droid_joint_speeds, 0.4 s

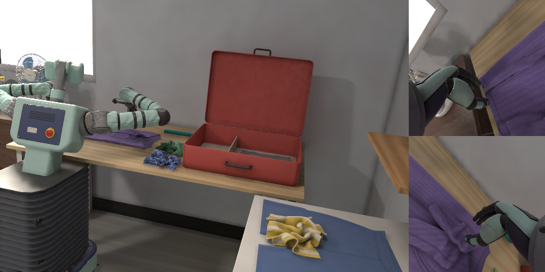R joints 84 80 -40 128 103 -108 101, 535 -218 114, 0 0 -100, 100 -1 0, 34, tips 12 16 105, 18 63 105, 3 63 105. L joints 75 89 -40 131 96 -100 104, 530 272 83, 0 0 -100, -99 -17 0, 32, tips 12 -17 105, 18 -62 105, 3 -62 105. Torso joints 88. Base. Camera -1454 -1120 748, 93 21 -31, 25 -97 8

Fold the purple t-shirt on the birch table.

[0.07, -0.02, -0.01, -0.03, 0.06, -0.05, 0.02, 0.56, 0.000, 0.000, 0.000, 0.000, 0.000, 0.000, 0.000, 0.000, 0.000, 0.06, 0.00, 0.01, 0.00, 0.07, -0.05, 0.02, 0.56, 0.000, 0.000, 0.000, 0.000, 0.000, 0.000, 0.000, 0.000, 0.000, 0.000, 0.000, 0.000, 0.000]
